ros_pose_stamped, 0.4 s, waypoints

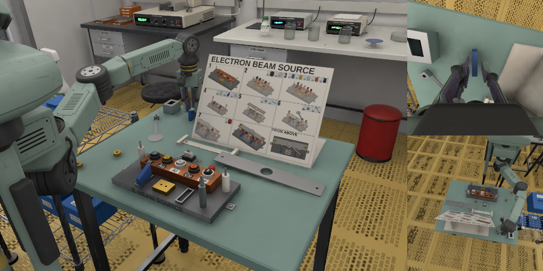R 881 62 53, 0 0 -100, 18 -98 0, 26. Base. Camera -97 -651 595, 72 49 -49, 54 -84 -5
pose: {position: {x: 0.8806, y: 0.0615, z: 0.0528}, orientation: {x: -0.996, y: -0.092, z: -0.002, w: 0.000}}
gripper: {position: 0.0257}
base: {forward: 0.0000, left: 0.0000, turn_left: 0.000}

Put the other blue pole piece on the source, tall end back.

pose: {position: {x: 0.8807, y: 0.0627, z: 0.0308}, orientation: {x: -0.995, y: -0.096, z: -0.002, w: 0.000}}
gripper: {position: 0.0000}
